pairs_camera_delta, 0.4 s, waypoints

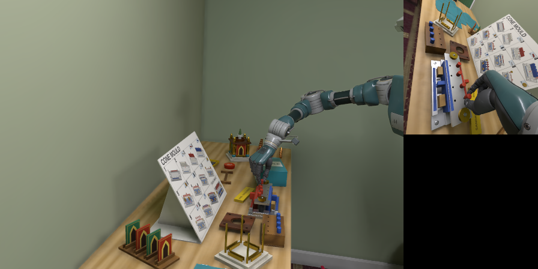R 242 184 1488, -2 97 24, -79 13 -60, 3, tips 15 34 124, 16 58 125, 7 44 64, -10 41 58, -22 41 52. Base. Camera 617, 3 -97 -24

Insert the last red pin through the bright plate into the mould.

position x=-1 y=+9 z=+2 grip=-3 thumb thumb_x=+0 thumb_y=+0 thumb_z=+0 index index_x=+0 index_y=+0 index_z=+0 middle middle_x=+0 middle_y=+0 middle_z=+0 ring ring_x=+0 ring_y=+0 ring_z=+0 little little_x=+0 little_y=+0 little_z=+0
